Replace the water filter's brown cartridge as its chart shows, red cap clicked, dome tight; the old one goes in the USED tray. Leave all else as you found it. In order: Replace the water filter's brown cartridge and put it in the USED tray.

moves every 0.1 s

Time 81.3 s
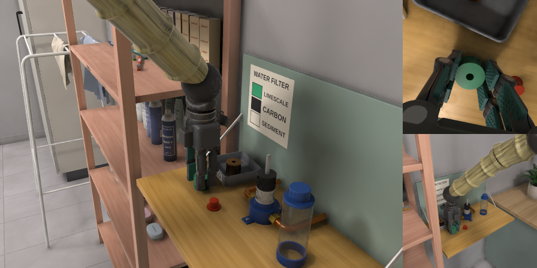C525 R503611435500600500544500410035e434476374

R509466492
R517459486e493490479
R524458481e496494477
R530459477e498497478
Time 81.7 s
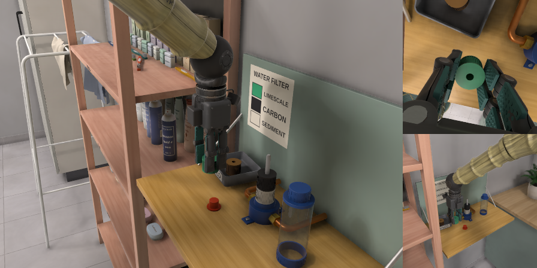C525 R508597431500600500544500410035e431472366

R532462475e500499481
R533465474e502502483
R534467473e504504485
R534472473e505507488
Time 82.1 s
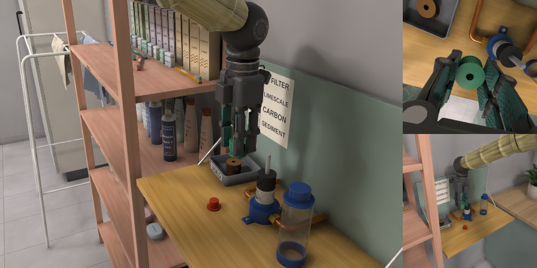C525 R522581420499600501544501410035e432473358

R532477475e507509491
R526487480
R517498487
R508504493
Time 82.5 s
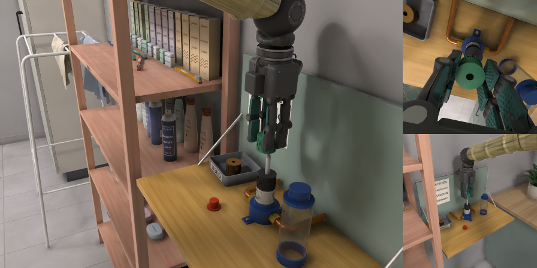C525 R535574409499600501544501410035e435477355

hold
hold
R499499501
hold
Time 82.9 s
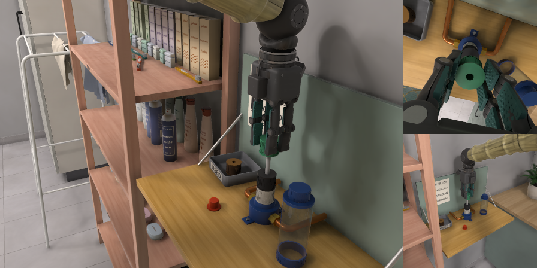C525 R536574408500600500544500410035e436477355

hold
R499503500
R499506500
R499509500
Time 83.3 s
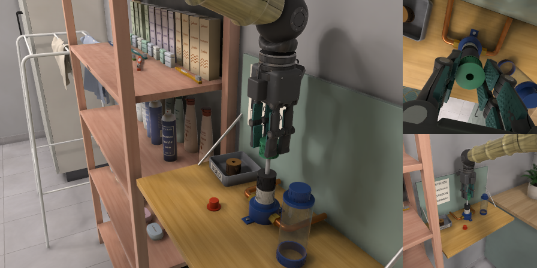C525 R536576408500600500544500410035e436478355

R500511501
R500516500
R500521500
R500523500
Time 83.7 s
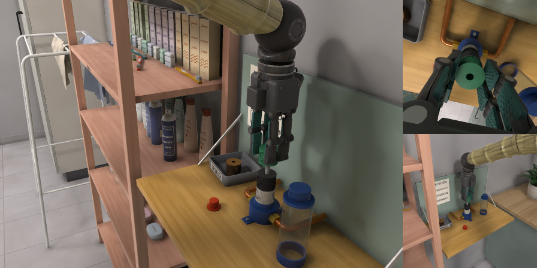C525 R536581408500600500544500410035e437479356

R500521500
R500516500500500500500
R500512500
R500510500
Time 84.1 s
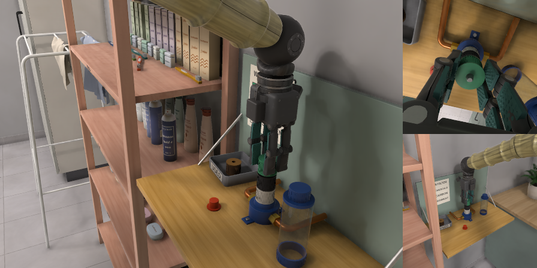C525 R536586408500600500544500410035e438481356

R500509500
hold
hold
R500504499
R500501499500500500519
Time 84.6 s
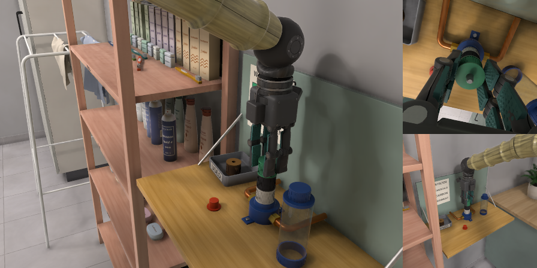C525 R536586408500600500544500410034e438481356

R500500500
hold
hold
R499497500
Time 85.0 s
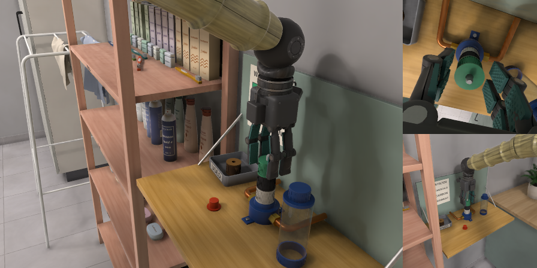C525 R536587408500600500544500410054e438481356

R499492500
R499486500e497496496
R496477501e494492496
R491472503500500500486e490488496
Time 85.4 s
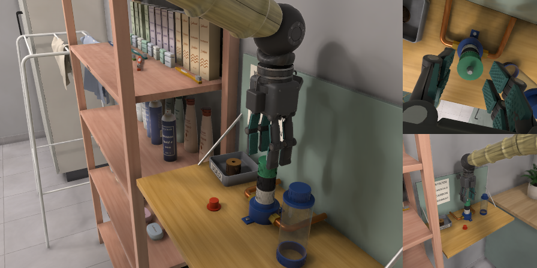C525 R536581408500600500544500410054e437479355

R480474506
R470481509
R463494511
R462509512
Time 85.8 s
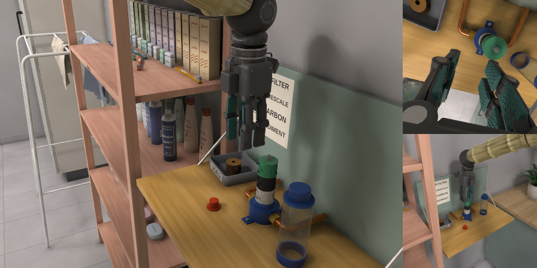C525 R522574413501600501544500410040e429470353

R467526510
R472538508e501499503
R480546506e507507505
R486548504e511512508
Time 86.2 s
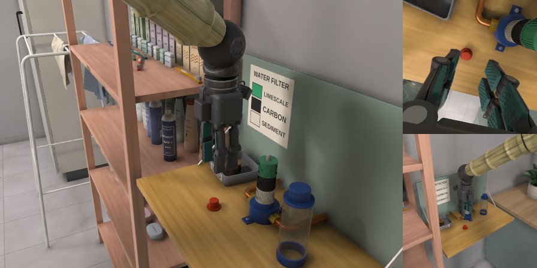C525 R513588416500600500544500410040e428469355

R492545503e513514509
R496539502e513514508
R497529501e510512506
R498519500e507509503
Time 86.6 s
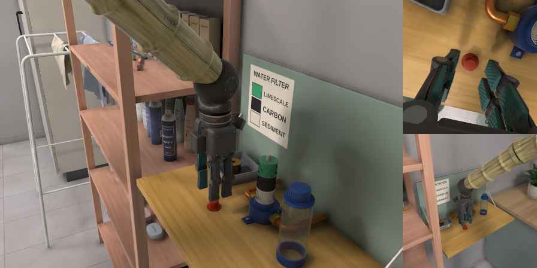C525 R510605416500600500544500410040e433475358

R500507500
hold
hold
hold
R499506500
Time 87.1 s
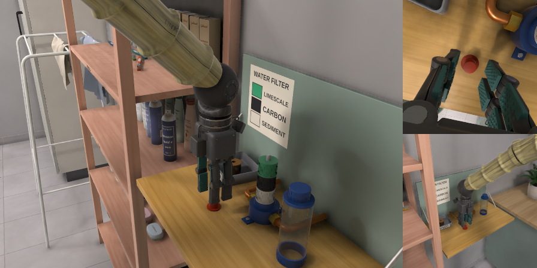C525 R510607416500600501544500410040e434476358

R498512500
R499513500
R500509501500500500487
R500505501
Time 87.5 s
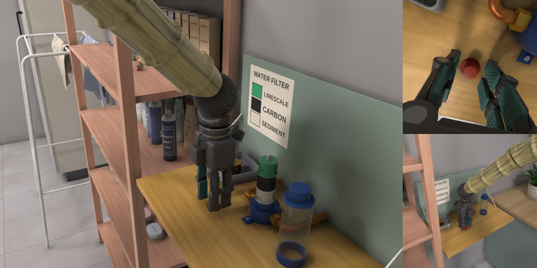C525 R510613416500600500544500410030e436478360

R499503500
R499501500
hold
R500499500500500500473
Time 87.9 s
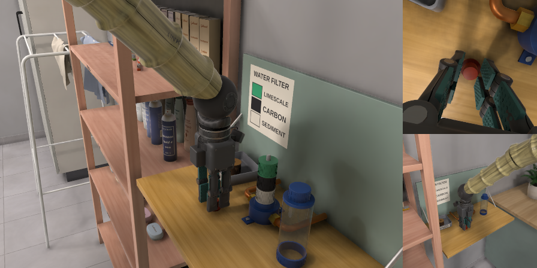C525 R510613416500600500544500410023e436478360

hold
hold
hold
R499499501
R499493501
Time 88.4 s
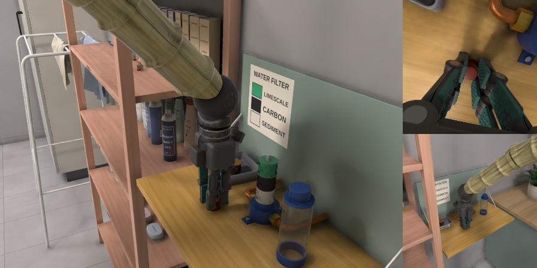C525 R510613416500600501544500410016e436478360

R500485500
R501472499
R503461499e488486490
R507453498499500500500e488486489
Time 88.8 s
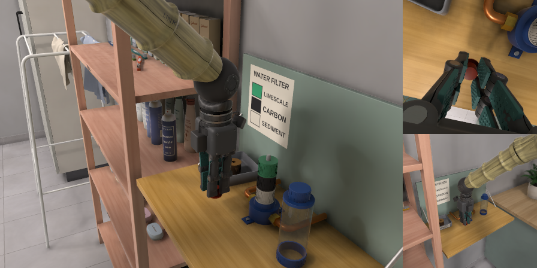C525 R511602416500600501544501410016e432473357

R512451497
R518452495
R524455494
R531460492
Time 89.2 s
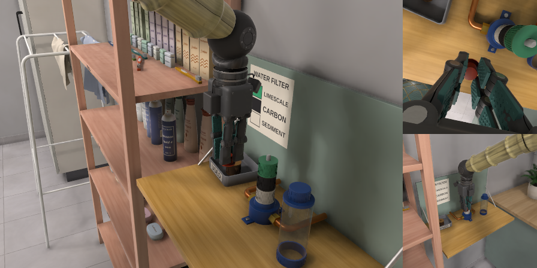C525 R518582414500600500544500410016e429470354

R536467490
R537480490
R533493491
R523504494e513516500
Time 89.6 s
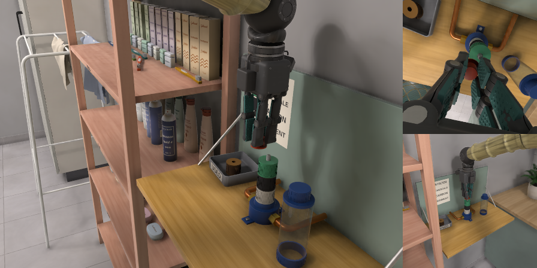C525 R533572409499600500544500410016e433474355

R512509497e509511499
R504507499
hold
hold
